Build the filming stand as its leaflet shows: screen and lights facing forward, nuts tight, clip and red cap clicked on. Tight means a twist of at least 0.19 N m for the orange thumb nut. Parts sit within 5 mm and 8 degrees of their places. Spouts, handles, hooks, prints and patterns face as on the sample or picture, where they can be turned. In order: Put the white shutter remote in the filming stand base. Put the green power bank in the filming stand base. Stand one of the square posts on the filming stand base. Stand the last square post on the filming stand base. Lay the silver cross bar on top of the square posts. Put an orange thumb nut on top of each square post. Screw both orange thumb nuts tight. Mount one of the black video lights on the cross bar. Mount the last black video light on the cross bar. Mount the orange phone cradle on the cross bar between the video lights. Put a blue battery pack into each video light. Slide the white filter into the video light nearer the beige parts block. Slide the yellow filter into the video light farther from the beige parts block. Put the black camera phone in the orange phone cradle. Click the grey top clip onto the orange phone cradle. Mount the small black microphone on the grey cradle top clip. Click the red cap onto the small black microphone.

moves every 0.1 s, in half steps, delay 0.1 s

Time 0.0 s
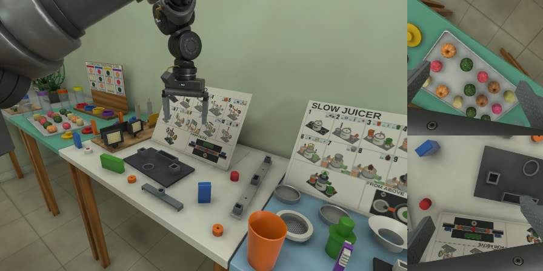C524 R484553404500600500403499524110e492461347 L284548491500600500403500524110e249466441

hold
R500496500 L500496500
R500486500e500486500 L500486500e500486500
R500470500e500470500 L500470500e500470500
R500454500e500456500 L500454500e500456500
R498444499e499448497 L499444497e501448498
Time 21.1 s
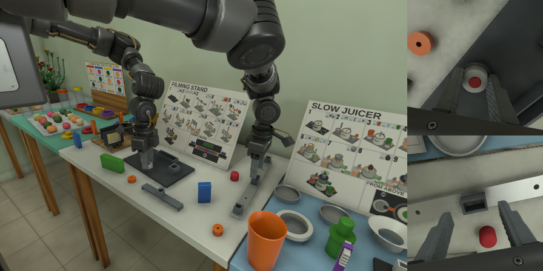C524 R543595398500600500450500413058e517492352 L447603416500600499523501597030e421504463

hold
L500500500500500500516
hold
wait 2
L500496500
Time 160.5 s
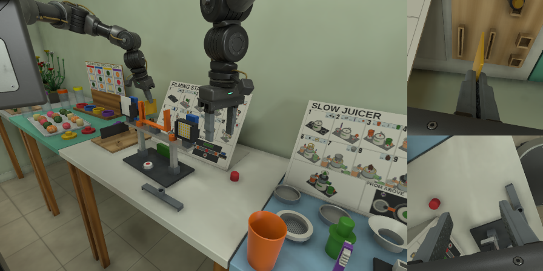C524 R508551372500600500424500435061e527452322 L431566508522595521429500571002e361477499

L527436391497540501500
L531438391497542501500
L534442390498544499500
L538446394498544499500
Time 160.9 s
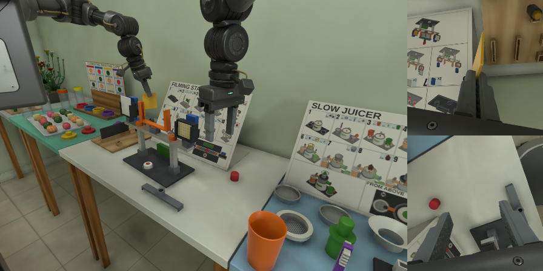C524 R508551372500600500424500435061e527452322 L436553487526595514450501587002e364469498

L540450395498546499500e556462485
L542452400497544501500
L543456403497544501500
L545458404497544501500
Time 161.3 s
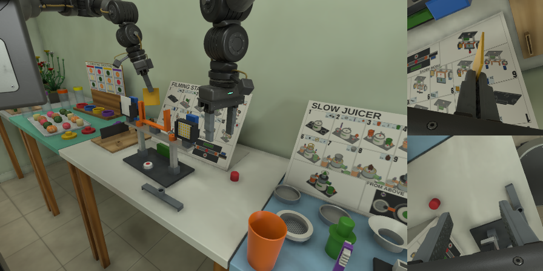C524 R508551372500600500424500435061e527452322 L444544467529595505478502597002e373462496

L547458403498544499500
L547460403498544499500
L550462402498544499500e574468463
L555464402498546499500
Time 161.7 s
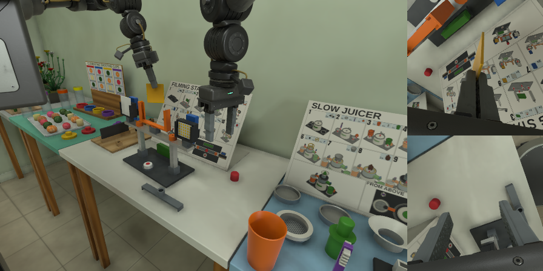C524 R508551372500600500424500435061e527452322 L453536449529595496507502600002e386457491

L558464399500544500500
L560468396497544501500
L561468394497542501500
L563472393498540499500e583478431
